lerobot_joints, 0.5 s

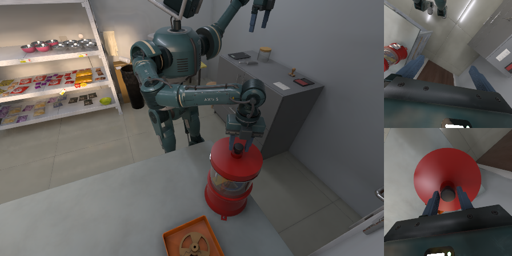R joints 92 30 -78 60 84 -102 82, 595 -241 328, 1 0 -100, 80 60 1, 42. L joints -9 133 48 100 -39 108 -139, 317 269 579, 0 0 -100, 0 100 0, 110. Torso joints 486. Base. Camera 763 -653 775, -52 54 -66, 72 70 1
{"right_j1.pos": 91.9, "right_j2.pos": 30.1, "right_j3.pos": -77.7, "right_j4.pos": 59.8, "right_j5.pos": 84.5, "right_j6.pos": -101.8, "right_j7.pos": 82.3, "right_grip.pos": 38, "left_j1.pos": -8.6, "left_j2.pos": 133.5, "left_j3.pos": 47.5, "left_j4.pos": 99.8, "left_j5.pos": -38.7, "left_j6.pos": 107.8, "left_j7.pos": -139.1, "left_grip.pos": 100, "t1.pos": 485.9, "forward.pos": 0.0, "left.pos": 0.0, "turn_left.pos": 0.0}

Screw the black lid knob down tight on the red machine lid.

{"right_j1.pos": 92.6, "right_j2.pos": 30.0, "right_j3.pos": -78.8, "right_j4.pos": 59.3, "right_j5.pos": 85.5, "right_j6.pos": -101.7, "right_j7.pos": 20.7, "right_grip.pos": 38, "left_j1.pos": -8.6, "left_j2.pos": 133.7, "left_j3.pos": 47.6, "left_j4.pos": 99.4, "left_j5.pos": -38.6, "left_j6.pos": 108.1, "left_j7.pos": -139.2, "left_grip.pos": 100, "t1.pos": 482.8, "forward.pos": 0.0, "left.pos": 0.0, "turn_left.pos": 0.0}
